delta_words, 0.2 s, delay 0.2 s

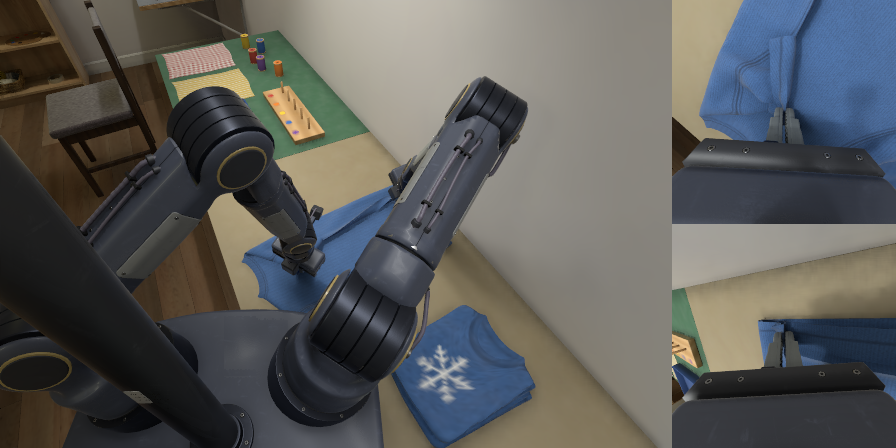R 163 759 766, -9 84 53, 40 52 -75, 4. L -99 754 522, -6 95 30, 86 20 -47, 4. Base. Camera 1559, -1 75 66, 100 2 0

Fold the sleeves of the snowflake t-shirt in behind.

R right 1 up 2 near 1 tipaway 0 open 20 L right 1 up 2 near 1 open 20 B500500500
